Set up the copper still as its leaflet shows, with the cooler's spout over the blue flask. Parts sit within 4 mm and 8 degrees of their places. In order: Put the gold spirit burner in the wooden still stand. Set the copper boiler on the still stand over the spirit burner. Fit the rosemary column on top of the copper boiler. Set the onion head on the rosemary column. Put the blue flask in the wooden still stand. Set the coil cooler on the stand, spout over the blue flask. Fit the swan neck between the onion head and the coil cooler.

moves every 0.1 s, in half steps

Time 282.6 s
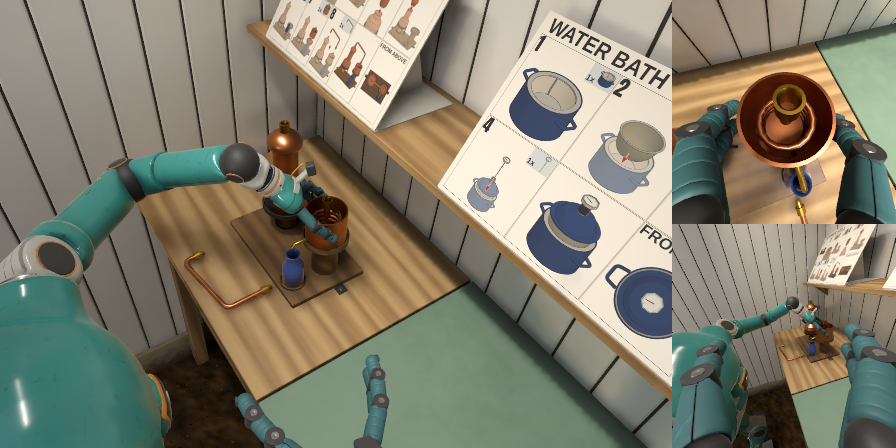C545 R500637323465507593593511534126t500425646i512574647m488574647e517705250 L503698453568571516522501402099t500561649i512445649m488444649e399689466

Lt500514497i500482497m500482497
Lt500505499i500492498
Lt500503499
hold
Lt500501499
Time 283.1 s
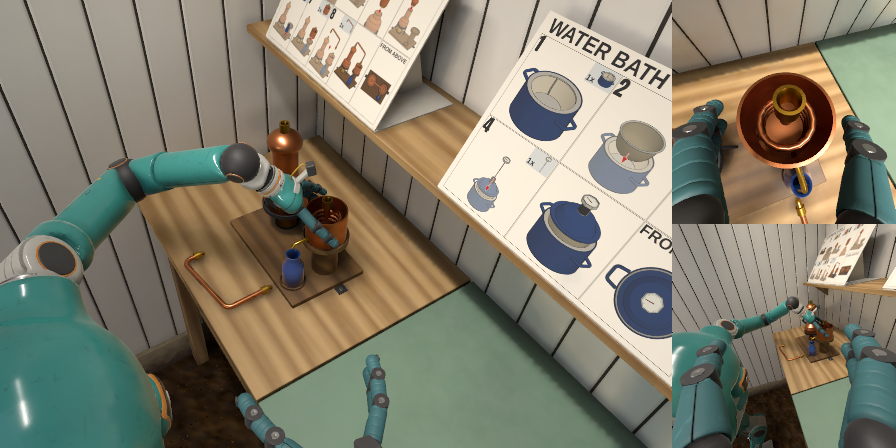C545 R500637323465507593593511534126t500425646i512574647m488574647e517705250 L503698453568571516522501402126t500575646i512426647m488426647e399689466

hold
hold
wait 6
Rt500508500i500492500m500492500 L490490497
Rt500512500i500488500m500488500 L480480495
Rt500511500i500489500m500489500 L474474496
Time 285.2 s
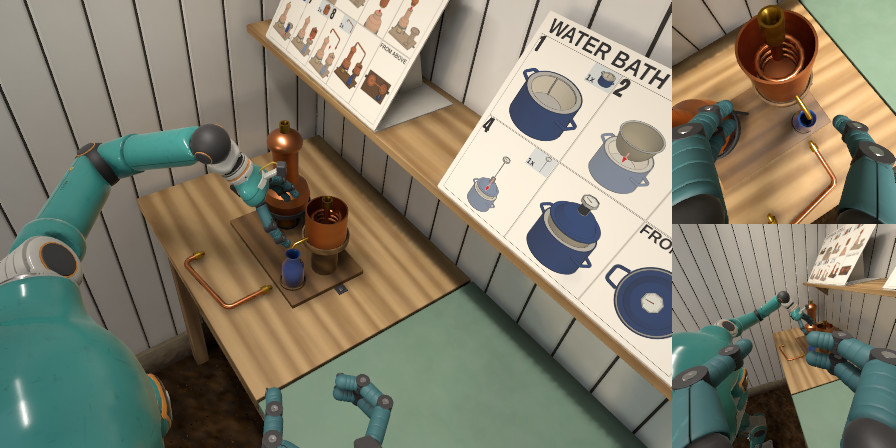C545 R500637323465507593593511534054t500458642i512529631m488529631e517705250 L482697451555583506495511401108t500563646i512438647m488438647e386681468

Rt500511487i500498499m500498499 L445536494506528524500t500493500i500510499m500511500
Rt500511489i500497499m500497499 L441538494505528522500t500494500i500511500m500512500
Rt500509494i500497500m500497500 L439540494507528522500t500495500i500512500m500511500
Rt500504501i500498500m500498500 L437542494508528524500t500494499i500512498m500511497
Rt500500503i500495498m500495498 L435544492506528524500t500493499i500512494m500512492
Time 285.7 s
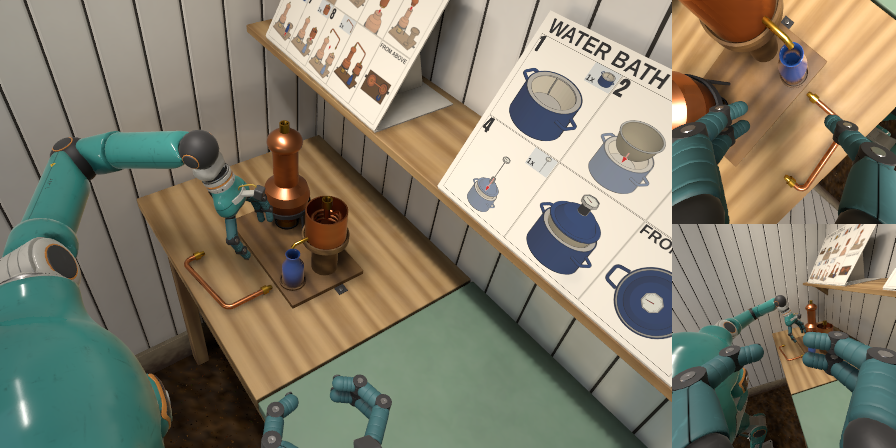C545 R500637323465507593593511534038t500471631i512526631m488526631e517705250 L464709449537593499466513407081t500554645i512455646m488455645e375677467

Rt500499499i500499500m500499500 L435546490506526524500t500492500i500512488m500513487
Rt500502497 L435548490506526524500t500491499i500513486m500512487
Rt500508496i500498500m500498500 L433550492506528524500t500491495i500511490m500511491
Rt500502499i500501500m500501500 L431550491506528524500t500491491i500505495m500503496
L433548490505526522500t500490488i500502498m500502499
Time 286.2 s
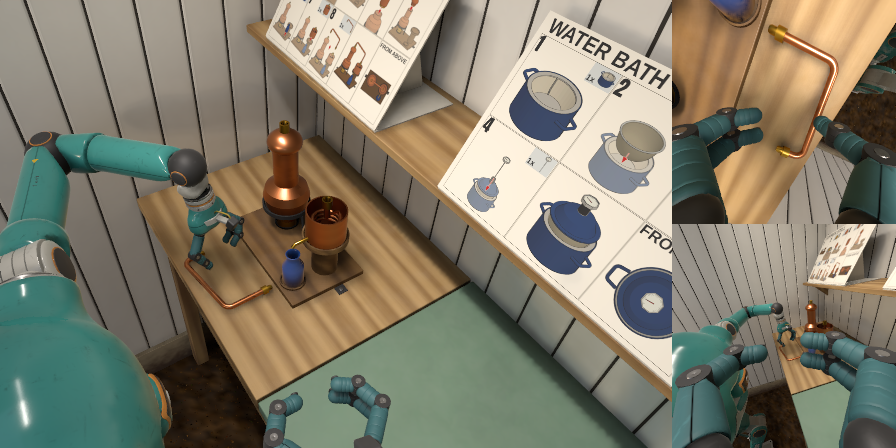C545 R500637323465507593593511534032t500474629i512524630m488524630e517705250 L446722446516599498441508420051t500540639i512471631m488471631e365673465

Rt500498501 L435546490505526522500t500489489i500503500m500503500
L443540492503524520500t500490493i500503500
L454534495503518516500t500495499i500501500m500501500
L468524496503512510500t500500502i500505498m500505498
L480514497503508508500t500501499i500501500m500501500
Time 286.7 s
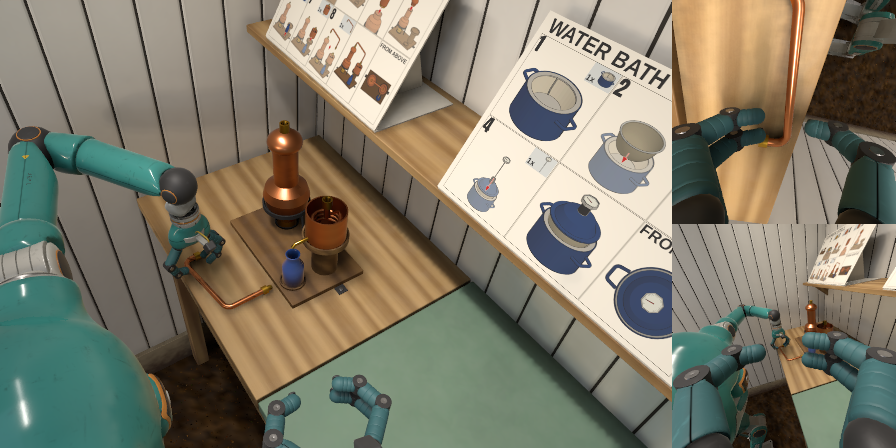C545 R500637323465507593593511534035t500473630i512525630m488525630e517705250 L433732445502600500427501432038t500530632i512475630m488475630e359668463

L490506499500504504500t500498498
Lt500497498
Lm500499500
hold
hold
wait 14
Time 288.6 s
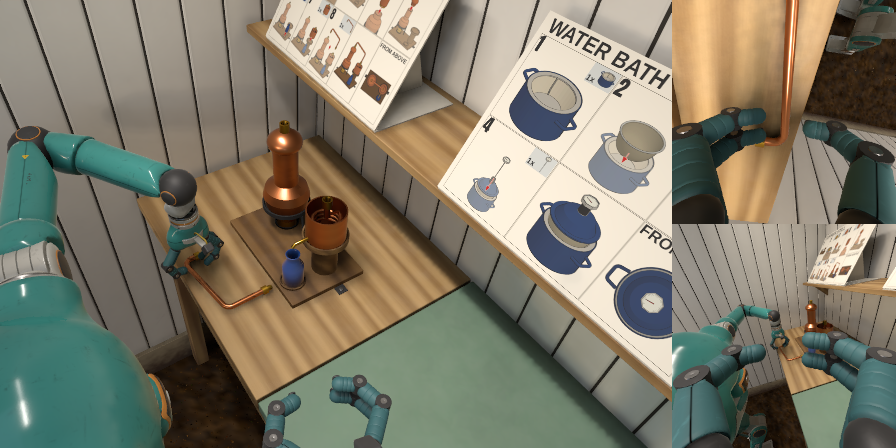C545 R500637323465507593593511534035t500473630i512525630m488525630e517705250 L432732445500600500426500432036t500527630i512474631m488474631e359668463

L500512500t500495500i500505500m500505500
L500524498
L500528498i500505500m500505500
L500526498502500502500t500497500
L500524498t500499499i500502499m500502499
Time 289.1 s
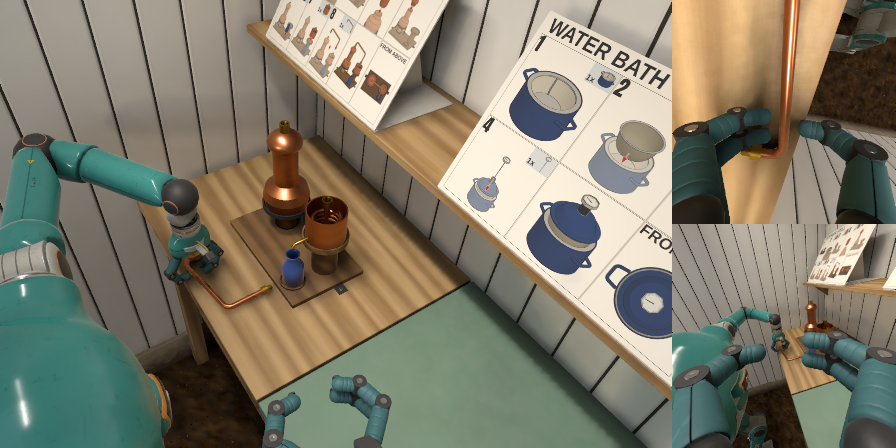C545 R500637323465507593593511534035t500473630i512525630m488525630e517705250 L432738444500600501426500432025t500522630i512480631m488480630e360673463

L500520500500500500500t500499500i500501500m500501500
L500518502t500499499i500502499m500502499
L500516500t500496498i500504499m500504499
L500510500t500499500i500499500m500500501
Lm500498501
Lt500497502i500503502m500503502
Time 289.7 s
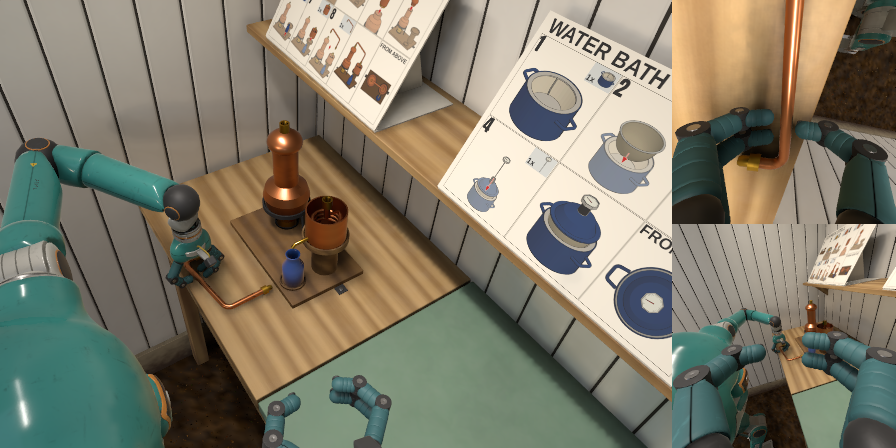C545 R500637323465507593593511534035t500473630i512525630m488525630e517705250 L432741444500600501427501432020t500519628i512482629m488482629e360676463

hold
Lt500497501
Lt500497501i500504501m500504501
Lt500497501i500504501m500505501
Lt500497501i500504501
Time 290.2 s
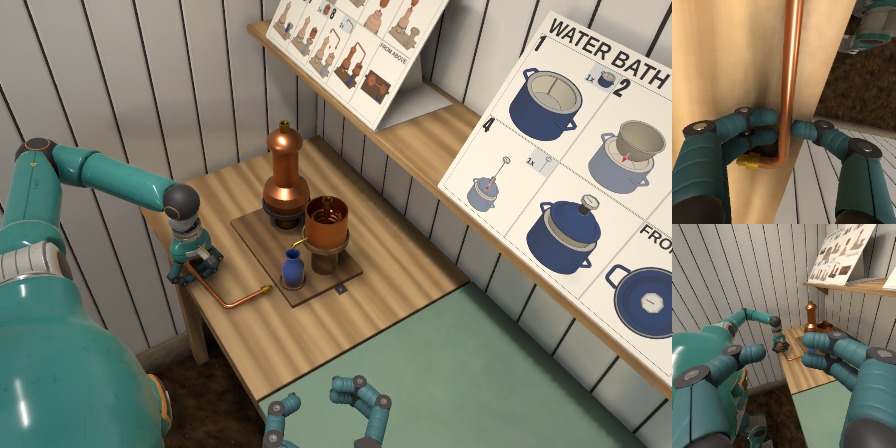C545 R500637323465507593593511534035t500473630i512525630m488525630e517705250 L432741444500600501427501432012t500515629i512486630m488487630e360675463

Lt500497501i500504501m500505501
Lt500502500i500505500m500499500
Lt500497498i500503498m500503498
Lt500492495i500506496m500507496
Lt500487493i500509495m500510495
hold
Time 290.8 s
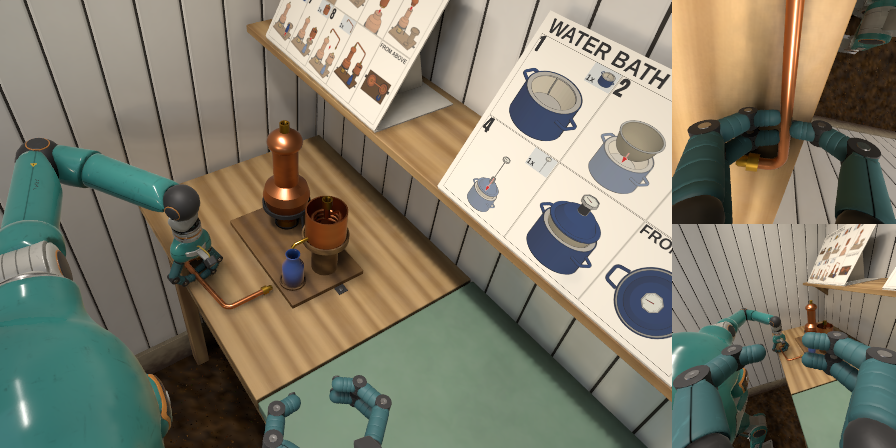C545 R500637323465507593593511534035t500473630i512525630m488525630e517705250 L432741444500600501427501432007t500513628i512490629m488489629e360676463

Li500509496m500510496
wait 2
R503504510498500504500 L498496498
R503508518497500508500 L498486498
R503508520495502510500 L500478494498498500500
R503508522495502510500 L501474488494494502500
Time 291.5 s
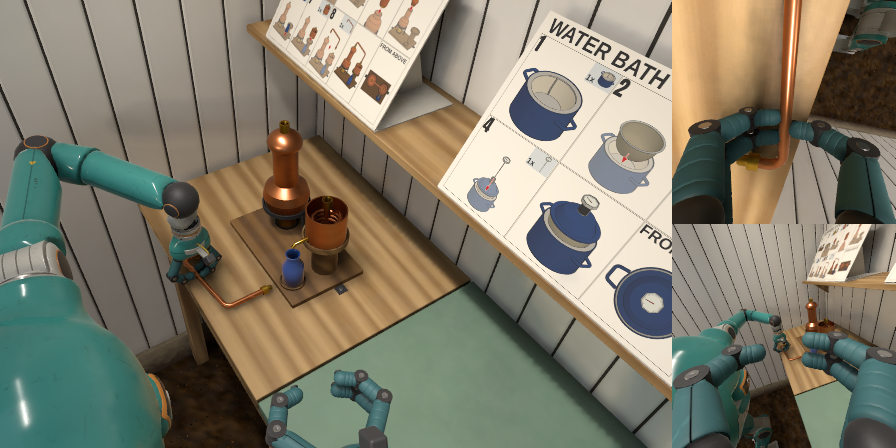C545 R501638326465507593593516534035t500473630i512525630m488525630e517706249 L432739444500600500427500432006t500513628i512489630m488490630e360674463

R506512530491502515500 L506470476490490503500
R509516538489502521500 L512466465484488505500
R509520547488504525500 L517460453478484507500i500511494
R512522555484504529500 L522454444474480508500
R512522559482504531500 L528450442475478510500
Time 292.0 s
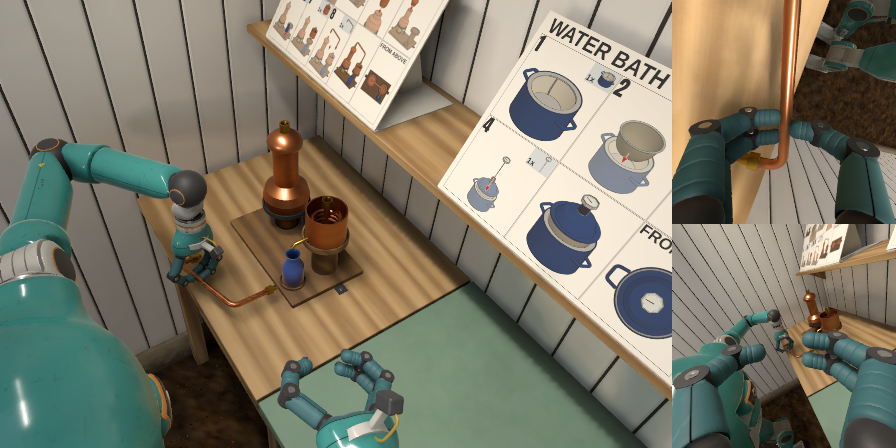C545 R503643337465510593588538528035t500473630i512526630m488525630e518703248 L435729433495599484437485424006t500513628i512489630m488490630e367677465

R512522559482506533500 L536446443473476510500
R510522555484506533500 L541446447473476510500
R510522553484506531500 L545446451473478510500
R510522553482506531500 L549444455473478510500
R512522553482506531500 L551444458473478510500
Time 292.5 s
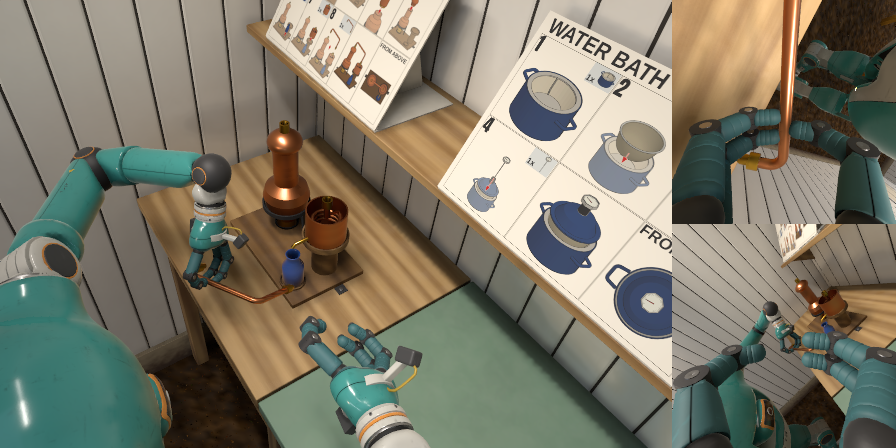C545 R506649351466514593574564517035t500473630i512526630m488526630e521695248 L445715419492592461455462419006t500513628i512489630m488490630e385683468

R509522551482506531500 L552446462473478510500
R509522549482506533500 L554446466473476510500
R509520549482506531500 L556446468473476510500
R507520548482506531500 L556446470473476510500
R507520548482506531500 L556448472475476512500
